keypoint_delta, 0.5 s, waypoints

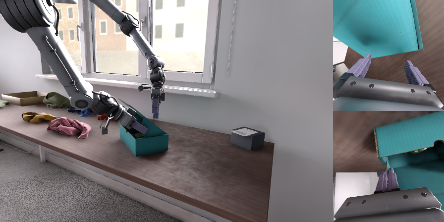R -90 272 800, 70 60 39, -47 -2 88, 6. L -49 251 996, -1 87 -49, 2 49 87, 94. Base. Camera 387, 1 23 97, 100 -4 0

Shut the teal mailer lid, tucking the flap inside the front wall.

R500501500508501483492500515 L500535460501501510501508506 B500500500
